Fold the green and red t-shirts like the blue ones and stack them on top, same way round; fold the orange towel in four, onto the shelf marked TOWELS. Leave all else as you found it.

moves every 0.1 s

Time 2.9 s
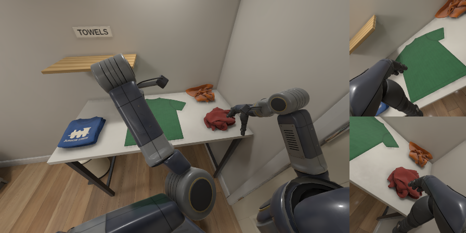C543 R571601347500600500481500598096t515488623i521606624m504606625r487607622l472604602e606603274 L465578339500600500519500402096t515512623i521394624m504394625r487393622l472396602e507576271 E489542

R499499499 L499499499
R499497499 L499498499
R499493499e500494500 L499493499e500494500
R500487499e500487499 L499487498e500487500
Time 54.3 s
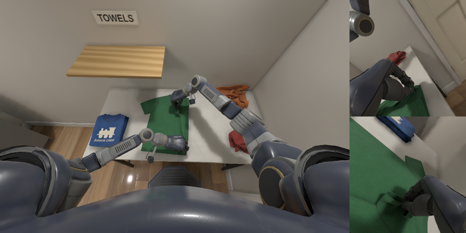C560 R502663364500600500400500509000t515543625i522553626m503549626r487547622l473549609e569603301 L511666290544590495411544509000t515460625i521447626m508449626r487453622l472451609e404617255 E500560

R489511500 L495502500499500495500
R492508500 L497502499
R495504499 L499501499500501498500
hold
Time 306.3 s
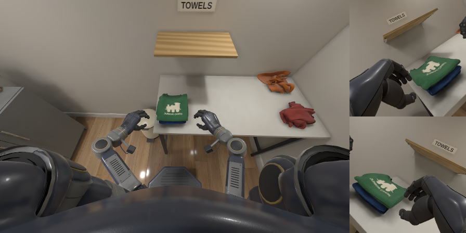C560 R530639324464582544473446580028t515525625i521569625m504568625r487569621l472571609e537620208 L459639323536583543473553420029t515475624i521431626m504432625r487431622l472429610e484619227 E500560

R504487500494501497500 L495486499494499504500
R503486500494501496500 L497487500495499504500
R502487500494501496500 L498488500495499503500
R502489500495501497500 L498489500495499502500
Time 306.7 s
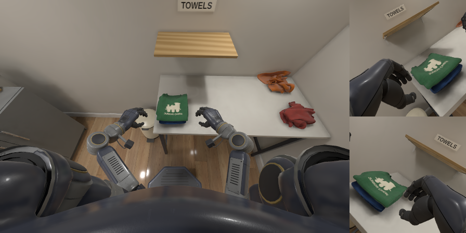C560 R531634324469588536472455585028t515525625i521569625m504568625r487569621l472571609e539622212 L457634323531588536472545415029t515475624i521431626m504432625r487431622l472429610e480621228 E500560

R501493499497501498500 L499492500496499502500
R500495499498501499500 L499495500
L500497499
hold
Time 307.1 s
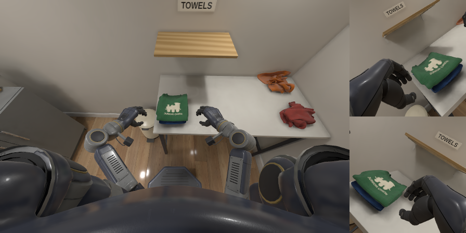C560 R531632324471589534472458586028t515525625i521569625m504568625r487569621l472571609e540623214 L457632323530589534472543414029t515475624i521431626m504432625r487431622l472429610e477623228 E500560

hold
hold
B500498500
B501493500
B502486500
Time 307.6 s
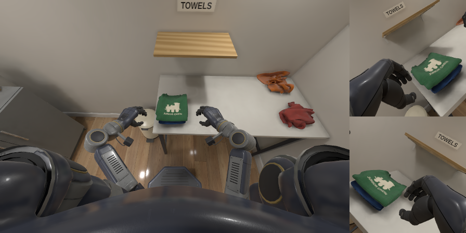C560 R532632324471589534472458586028t515525625i521569625m504568625r487569621l472571609e540623214 L457632323530589535472543414029t515475624i521431626m504432625r487431622l472429610e478623228 E500560

B504478499
B505470499
B506463499
B507457500
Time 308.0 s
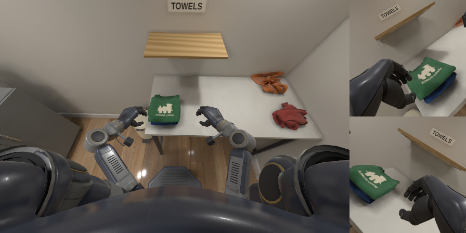C560 R532632324471589534472458586028t515525625i521569625m504568625r487569621l472571609e540623214 L458632323530589534472543414029t515475624i521431626m504432625r487431622l472429610e478623228 E500560

B508451500
B508446499
B509442499
B510438499
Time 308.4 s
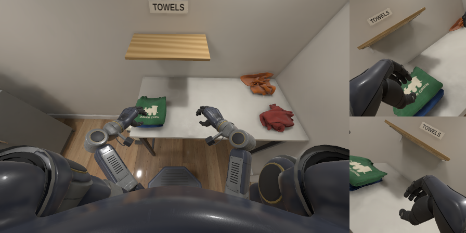C560 R532632324471589534472458586028t515525625i521569625m504568625r487569621l472571609e540623214 L457632323530589534472543414029t515475624i521431626m504432625r487431622l472429610e478623228 E500560

B510435499
B511432498
B511431499
B511430499
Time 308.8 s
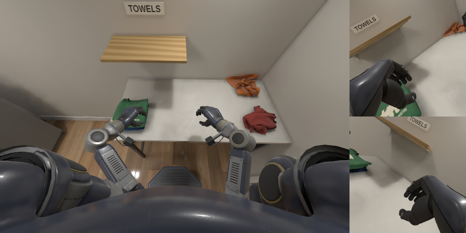C560 R531632324471589534472458586028t515525625i521569625m504568625r487569621l472571609e536623213 L457632323530589534472543414029t515475624i521431626m504432625r487431622l472429610e474623228 E500560

B511431499
B511432499
B511434499
B510436499
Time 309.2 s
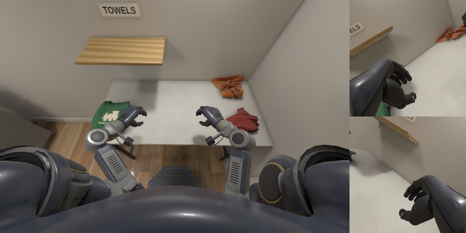C560 R531632324471589534472458586028t515525625i521569625m504568625r487569621l472571609e536623213 L457632323530589534472543414029t515475624i521431626m504432625r487431622l472429610e474623228 E500560

B510440499
B509444499
B508449499
B507454499
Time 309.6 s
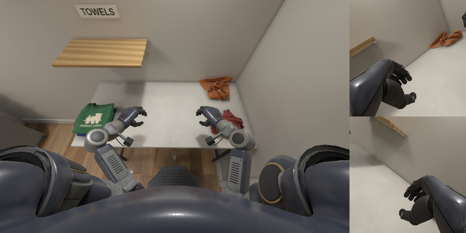C560 R531632324471589534472458586028t515525625i521569625m504568625r487569621l472571609e536623214 L457632323529589534472542414029t515475624i521431626m504432625r487431622l472429610e474623228 E500560

L498500499500500500500 B506461499
L498500499 B505467499
B504474500
B503482500
